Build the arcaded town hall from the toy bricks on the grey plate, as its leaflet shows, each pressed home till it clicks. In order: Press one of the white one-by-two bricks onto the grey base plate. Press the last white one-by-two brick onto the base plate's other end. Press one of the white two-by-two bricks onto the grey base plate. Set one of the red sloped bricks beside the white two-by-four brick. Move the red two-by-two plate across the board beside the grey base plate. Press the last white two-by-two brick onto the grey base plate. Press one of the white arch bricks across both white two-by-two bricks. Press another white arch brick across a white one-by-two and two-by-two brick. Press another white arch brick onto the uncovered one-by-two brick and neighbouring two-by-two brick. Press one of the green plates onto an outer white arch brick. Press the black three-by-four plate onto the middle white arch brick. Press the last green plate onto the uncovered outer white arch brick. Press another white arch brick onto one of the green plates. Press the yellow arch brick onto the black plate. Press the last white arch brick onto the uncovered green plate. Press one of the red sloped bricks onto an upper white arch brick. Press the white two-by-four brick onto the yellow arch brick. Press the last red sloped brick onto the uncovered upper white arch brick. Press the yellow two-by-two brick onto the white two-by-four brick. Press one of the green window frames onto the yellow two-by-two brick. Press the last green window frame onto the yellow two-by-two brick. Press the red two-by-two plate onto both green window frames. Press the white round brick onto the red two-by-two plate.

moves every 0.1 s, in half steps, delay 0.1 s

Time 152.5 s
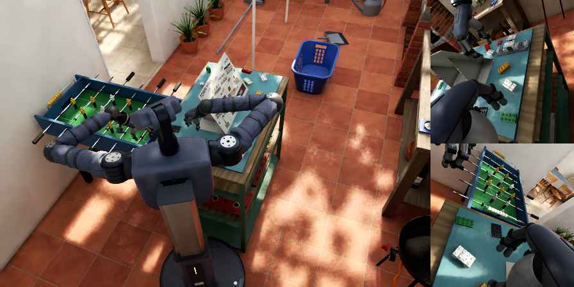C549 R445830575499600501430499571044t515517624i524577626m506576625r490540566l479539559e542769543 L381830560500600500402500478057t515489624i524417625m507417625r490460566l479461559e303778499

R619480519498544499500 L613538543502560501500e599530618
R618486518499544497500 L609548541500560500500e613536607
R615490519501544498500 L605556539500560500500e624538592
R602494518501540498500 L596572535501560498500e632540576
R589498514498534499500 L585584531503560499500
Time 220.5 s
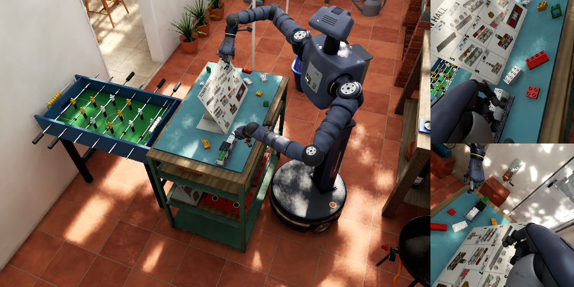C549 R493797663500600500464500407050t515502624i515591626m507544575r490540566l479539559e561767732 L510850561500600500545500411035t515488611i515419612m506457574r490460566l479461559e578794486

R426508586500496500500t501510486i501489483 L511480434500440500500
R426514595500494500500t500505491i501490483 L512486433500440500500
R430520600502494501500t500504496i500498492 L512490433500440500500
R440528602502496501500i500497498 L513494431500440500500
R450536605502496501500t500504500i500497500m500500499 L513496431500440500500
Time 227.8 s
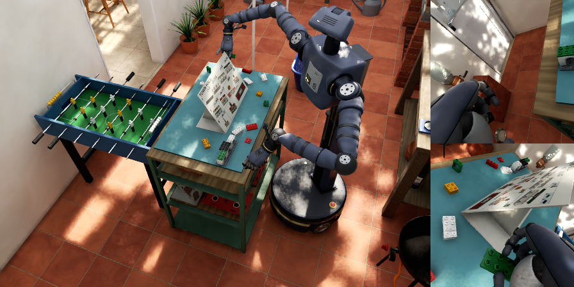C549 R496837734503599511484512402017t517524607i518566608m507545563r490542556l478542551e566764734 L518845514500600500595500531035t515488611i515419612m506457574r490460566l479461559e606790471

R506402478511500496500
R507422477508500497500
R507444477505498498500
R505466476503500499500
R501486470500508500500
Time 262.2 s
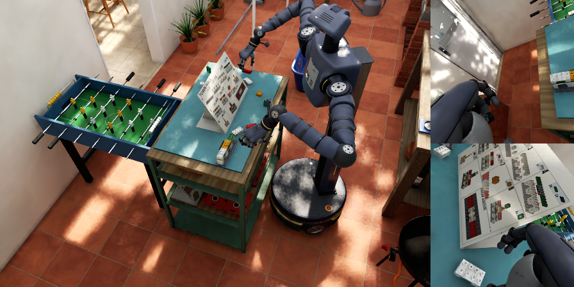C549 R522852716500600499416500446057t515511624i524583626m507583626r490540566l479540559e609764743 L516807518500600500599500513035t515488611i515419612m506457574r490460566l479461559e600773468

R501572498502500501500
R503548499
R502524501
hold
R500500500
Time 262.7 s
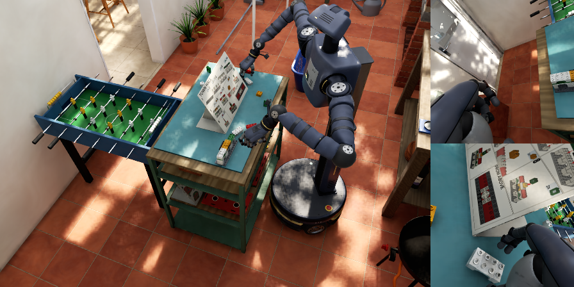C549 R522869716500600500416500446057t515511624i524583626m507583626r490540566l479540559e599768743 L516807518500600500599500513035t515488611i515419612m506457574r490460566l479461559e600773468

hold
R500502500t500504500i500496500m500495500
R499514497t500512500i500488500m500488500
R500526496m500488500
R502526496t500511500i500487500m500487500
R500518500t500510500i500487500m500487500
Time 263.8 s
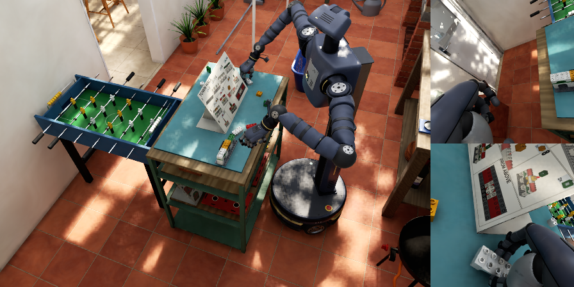C549 R522874716500600500416500446027t515524625i524567626m506567626r490540565l479540559e595770743 L516807518500600500599500513035t515488611i515419612m506457574r490460566l479461559e600773468

R499464502t503533487i498482494m499482492r500500497
R502434501t503532488m499482493r500500497l501501498
R503410499i497482494r500500497l501501498
R501390498r500500497l500501498
R499380497e561480493
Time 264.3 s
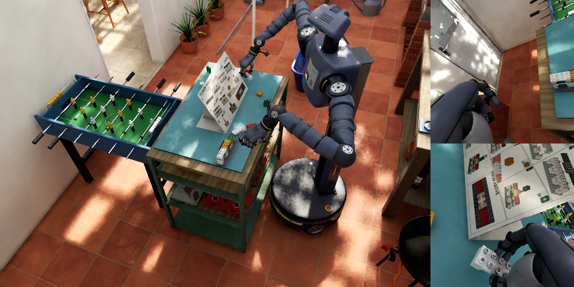C549 R522861716500600500416500446026t515525624i524566625m506566626r490540561l479540555e604766743 L516807518500600500599500513035t515488611i515419612m506457574r490460566l479461559e600773468

R495380482500506500500r500501497l500500498e550484493
R488388459498514499500e531484495
R484404431498518499500l500501498e505488498
R479422408501520498500e480498504
R475434395500522500500r499501499
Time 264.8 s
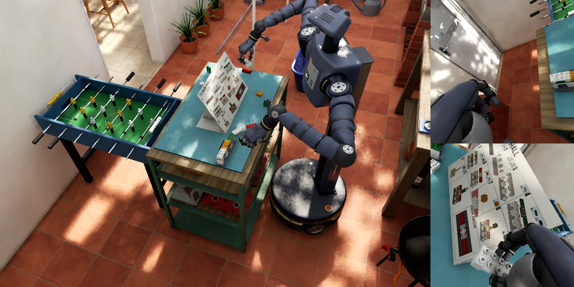C549 R520830707500600500411500454026t515525624i523566625m506566626r491541557l479541552e614761742 L516807518500600500599500513035t515488611i515419612m506457574r490460566l479461559e600773468

R473444390498524499500
R473454385498524499500
R472462382498524499500r500502499l500500499
R471472380498524499500
R470482377498524499500e335536461
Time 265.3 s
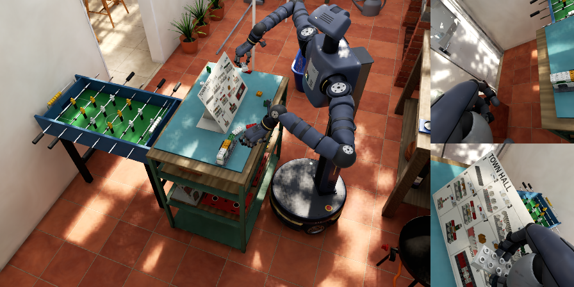C549 R513815677500600500404500473026t515525624i523566625m506566626r490542556l478542552e591767743 L516807518500600500599500513035t515488611i515419612m506457574r490460566l479461559e600773468

R471492375500524500500e329532436
R471500375500522500500e334530412
R473512374500522500500e347528394
R473520376500524500500
R474530379499524502500
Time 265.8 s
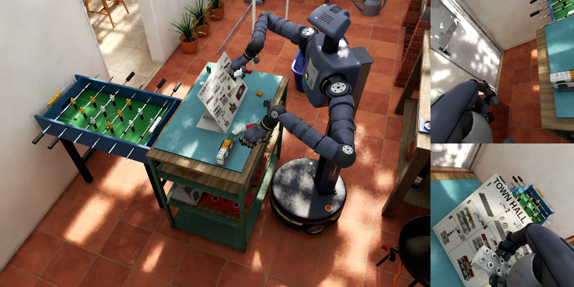C549 R505814643500600500400500495026t515525624i523566625m506566626r490543556l478542551e546776723 L516807518500600500599500513035t515488611i515419612m506457574r490460566l479461559e600773468

R475540380500522500500
R477548385500520500500
R477554390499522502500e451534370
R477564394499522502500e466534375
R477572398500522500500e481538382
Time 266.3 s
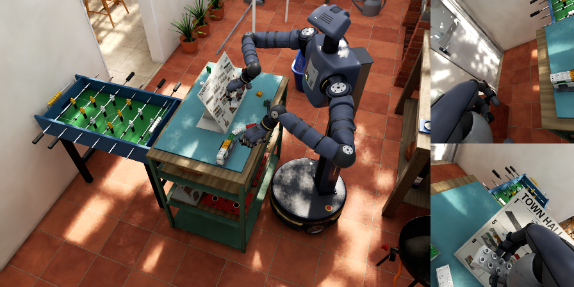C549 R497826611500600500401500517026t515525624i523566625m506566626r490543556l478542551e523785687 L515807518500600500599500513035t515488611i515419612m506457574r490460566l479461559e600773468

R479584408500522500500e494544391
R483590419499520502500e505546401
R489592439497518501500e514548425
R493586463497516501500e517544446
R496568485t502533487
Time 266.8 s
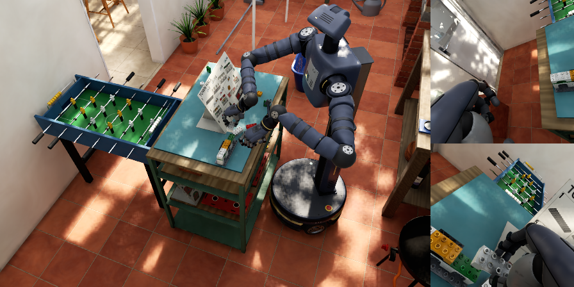C549 R492848587500600500407500536026t515525624i523566625m506566626r490543556l478542551e522797659 L516807518500600500599500513035t515488611i515419612m506457574r490460566l479461559e600773468

R499548497
R499526502500500500500
hold
hold
hold
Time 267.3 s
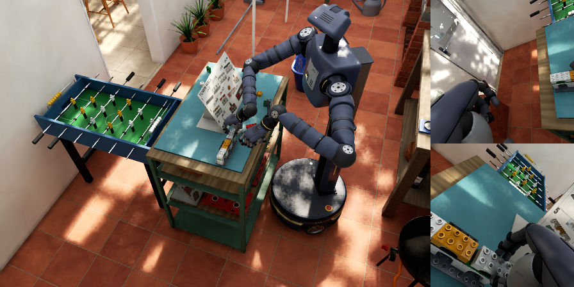C549 R492860585500600500408500540025t513526624i523566625m506566626r490543556l478542551e525802655 L516807518500600500599500513035t515488611i515419612m506457574r490460566l479461559e600773468

R497500496502500501500
R493500492504502502500
R494502493
R499504497
R500506500
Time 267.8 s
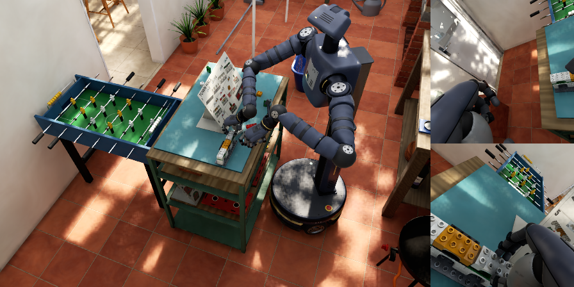C549 R491860584499600502409499541025t513526624i523566625m506566626r490543556l478542551e525802652 L516807518500600500599500513035t515488611i515419612m506457574r490460566l479461559e600773468

R500506500t504532488i499483495m499482492
hold
hold
hold
Rt503524492i498488496m500486494
R500498500t501508498i499496499m500495498
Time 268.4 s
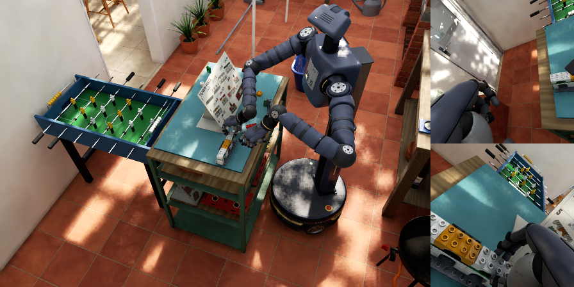C549 R491861584499600502409499541026t514525624i525566626m506566626r490543556l478542551e525802652 L516807518500600500599500513035t515488611i515419612m506457574r490460566l479461559e600773468

Rt500499500i500501500m500501500
R500498500t500498500i500502500m499502500
R500496500t500498500i500504500m499504500
R500494500t500497500i500504500m500504500
R500480500t500490500i500511500m500511500r500498504l501498504
R503466499t501488500i499513500m500513500r500499503l500499503
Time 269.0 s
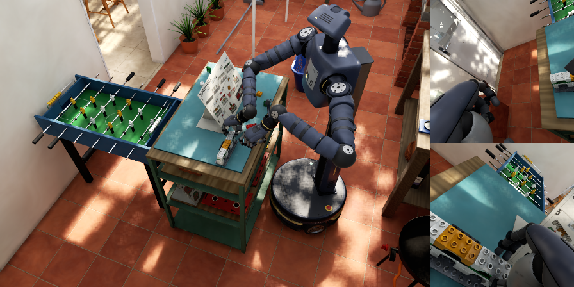C549 R491860584499600502409499541033t514522624i525570626m506570626r490543556l478542551e525802652 L516807518500600500599500513035t515488611i515419612m506457574r490460566l479461559e600773468

R515474492t501491500m500511499r500498507l501498506
R528492482498500499500t501496500m500505499r500499504e501498485
R534500474496500498500r500500504l500500503e503502484
R534502476r500500502l500500502
R520510485r500500502l500500502
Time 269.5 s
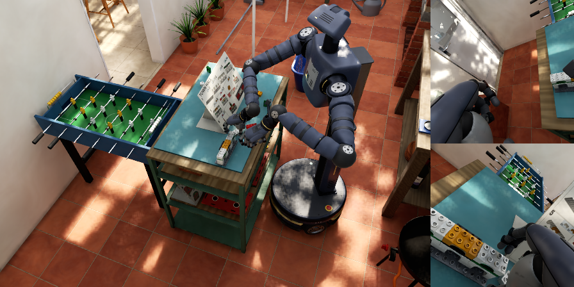C549 R496855580500600500409500541057t515510624i524582626m506583625r490541563l479539557e524801650 L516807518500600500599500513035t515488611i515419612m506457574r490460566l479461559e600773468

R506518496
R501518503t500501500r500500502
R501514503r500499501
R502516501r500499501
R502520501
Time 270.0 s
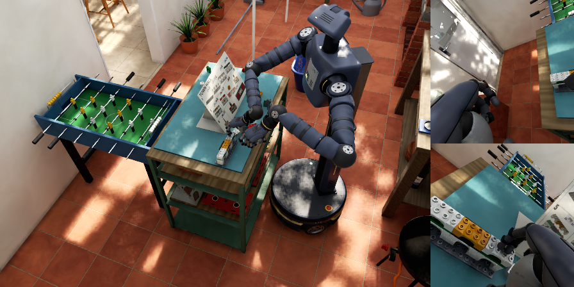C549 R498858578499600500409499541057t515511624i524582626m506583625r490541565l478539559e526803648 L516807518500600500599500513035t515488611i515419612m506457574r490460566l479461559e600773468

R501522503i500501500m501500501
R501524503
R501524503
Ri500502500
hold
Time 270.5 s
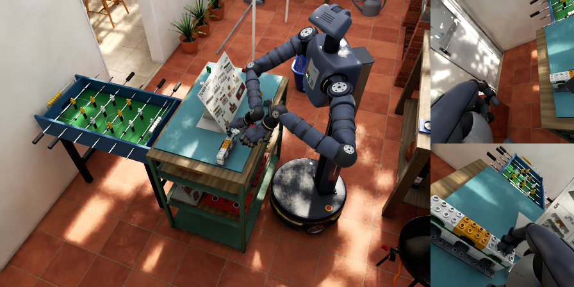C549 R499859578497600500409497541056t515511624i524582625m506582625r490540566l478539559e526804648 L516807518500600500599500513035t515488611i515419612m506457574r490460566l479461559e600773468

Rm501501501
R499520502
R497506501i500502500
R496492503i500502500m501501502
R496478500
R497468501m500501501e491480505
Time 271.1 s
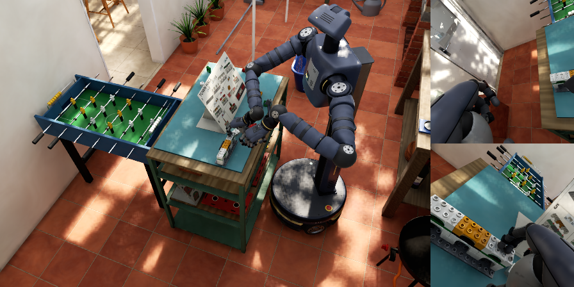C549 R498858578499600501409498541057t515511624i524583625m507583626r490540566l478539559e526803648 L516807518500600500599500513035t515488611i515419612m506457574r490460566l479461559e600773468

R502464501i500499500m499500499
R502466501m499499499
R500478500
hold
hold
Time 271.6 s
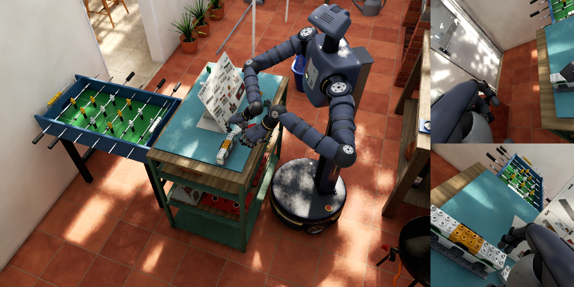C549 R498850578500600500409500541057t515511624i524583625m506583625r490540566l478539559e524799649 L516807518500600500599500513035t515488611i515419612m506457574r490460566l479461559e600773468

hold
R502482505t500496500i500504500m500504500
R505462513t500490500i500509500m500510500e489478515
R506442534m500509500e477448534
R506428556500502500500t500494500e470418554
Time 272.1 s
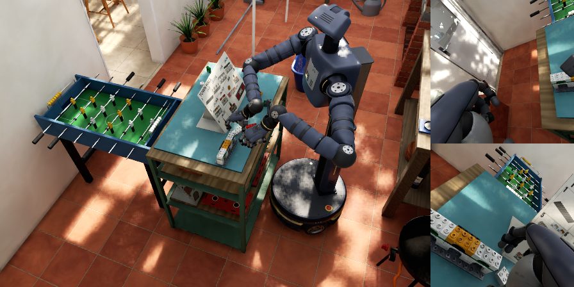C549 R498846580500600500409500541064t515508625i524587625m506587626r490540566l478539559e523797650 L516807518500600500599500513035t515488611i515419612m506457574r490460566l479461559e600773468

R510422580e472396573
R514422600e482386593
R516428610501502498500e497410603
R518436615501504498500e512444610
R517444617e523466615
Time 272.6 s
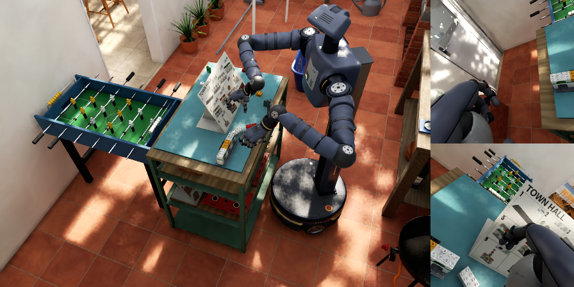C549 R502826602499600500409499542075t515501624i524592625m506592625r490540566l478539559e518772671 L516807518500600500599500513035t515488611i515419612m506457574r490460566l479461559e600773468

R518450621501502498500e537472622 Le500498500
R518458624501502498500e551476626
R519466627e566480622
R519472627500502500500
R519476628
